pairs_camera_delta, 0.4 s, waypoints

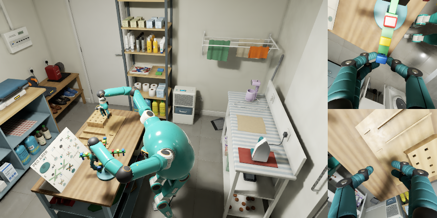R -526 61 1895, 2 81 59, -75 -37 54, 40, tips 0 -29 146, 12 28 147, -12 28 147. L -435 394 1406, -3 81 59, 96 -14 24, 15, tips 0 17 145, 12 -19 146, -12 -13 146. Base. Camera 2201, -2 -81 -58

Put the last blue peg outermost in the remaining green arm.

R: position x=+0 y=+0 z=+0 grip=+1 thumb thumb_x=+0 thumb_y=+0 thumb_z=+0 index index_x=+0 index_y=+0 index_z=+0 middle middle_x=+0 middle_y=+0 middle_z=+0 | L: position x=+0 y=+10 z=+7 rotation rx=+0.0 ry=-0.2 rz=+0.3 grip=-15 thumb thumb_x=+0 thumb_y=-6 thumb_z=-2 index index_x=+0 index_y=+10 index_z=-3 middle middle_x=+0 middle_y=+0 middle_z=+0 | base forward=+0 left=+0 turn_left=+0.0
